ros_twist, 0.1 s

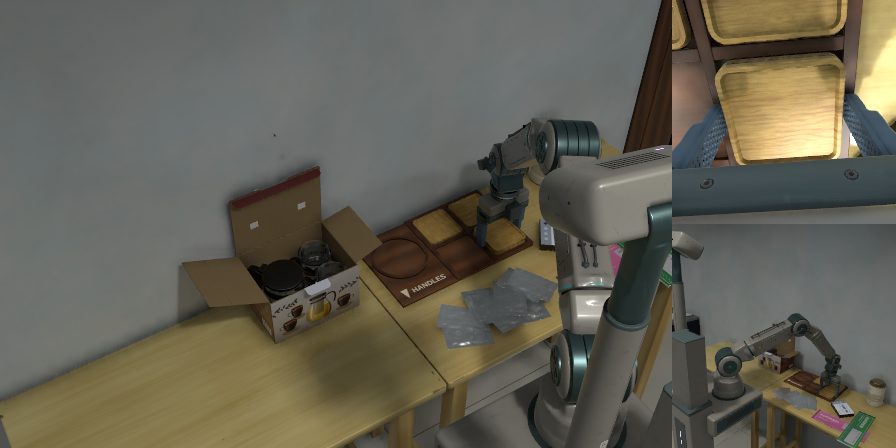R 608 -264 774, 0 0 -100, 3 -100 0, 93. Base. Camera -489 733 2214, 64 -33 -70, -49 -87 -3

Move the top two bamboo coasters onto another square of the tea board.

twist: {linear: {x: 0.000, y: 0.000, z: 0.038}, angular: {x: 0.00, y: 0.00, z: 0.00}}
gripper: {position: 0.105}
cmd_vel: {linear: {x: 0.000, y: 0.000}, angular: {z: 0.00}}
